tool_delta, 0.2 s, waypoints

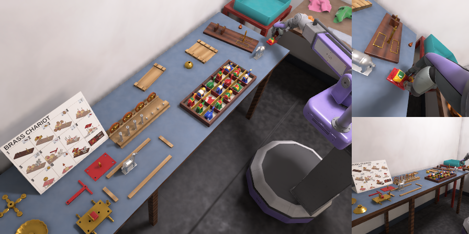R 725 1313 1593, 0 100 0, -59 0 81, 12, tips 15 30 122, 23 58 122, 6 57 123, -7 28 66, -16 30 59. Base. Camera 1405, 4 82 57, 100 -5 0

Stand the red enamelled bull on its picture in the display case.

R508501448500500500488t502517494i499492498m499490496r500500498l501500501 B500500500
